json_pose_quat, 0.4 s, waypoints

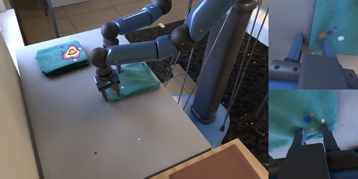R 455 -92 28, 0 1 -100, 99 -11 0, 42. L 517 42 17, -15 1 -99, -99 8 15, 47. Base. Camera 764 786 832, -31 -64 -71, -90 43 0
{"right": {"position": [0.455, -0.092, 0.028], "rotation": [0.002, -0.744, -0.668, -0.001], "gripper": 0.042}, "left": {"position": [0.517, 0.042, 0.017], "rotation": [0.055, 0.678, -0.731, -0.055], "gripper": 0.047}, "base": [0.000, 0.000, 0.000]}

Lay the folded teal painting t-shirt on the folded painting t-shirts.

{"right": {"position": [0.461, -0.093, 0.046], "rotation": [0.011, -0.746, -0.665, 0.016], "gripper": 0.046}, "left": {"position": [0.516, 0.043, 0.014], "rotation": [0.056, 0.678, -0.731, -0.056]}}
